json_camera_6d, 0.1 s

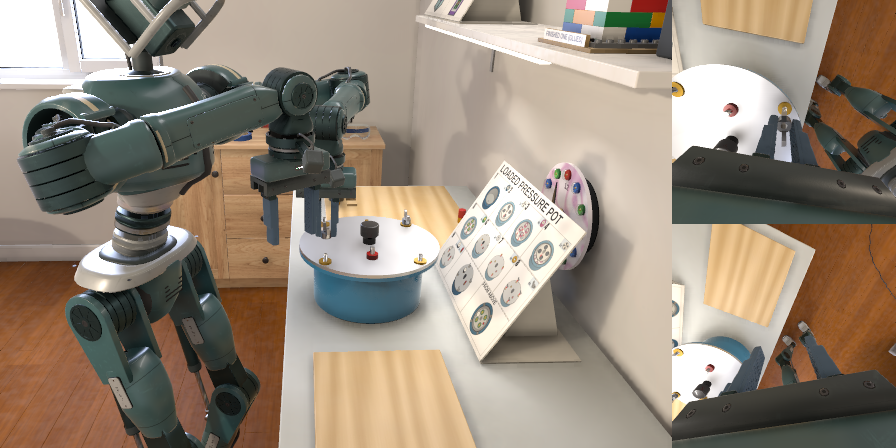R -67 10 848, -1 92 39, -79 23 -57, 58. L -19 11 1079, -1 92 40, -100 -1 1, 18. Base. Camera 635, 1 -92 -39
{"right": {"position": [-0.067, 0.010, 0.848], "rotation": [0.616, 0.318, -0.721, -0.788, 0.232, -0.571], "gripper": 0.058}, "left": {"position": [-0.019, 0.011, 1.079], "rotation": [-0.010, 0.397, -0.918, -1.000, -0.013, 0.005], "gripper": 0.018}, "base": [0.000, 0.000, 0.000]}

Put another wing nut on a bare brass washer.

{"right": {"position": [-0.067, 0.010, 0.848], "rotation": [0.616, 0.318, -0.721, -0.788, 0.232, -0.571], "gripper": 0.058}, "left": {"position": [-0.020, 0.029, 1.089], "rotation": [-0.010, 0.393, -0.920, -1.000, -0.019, 0.003], "gripper": 0.000}, "base": [0.000, 0.000, 0.000]}
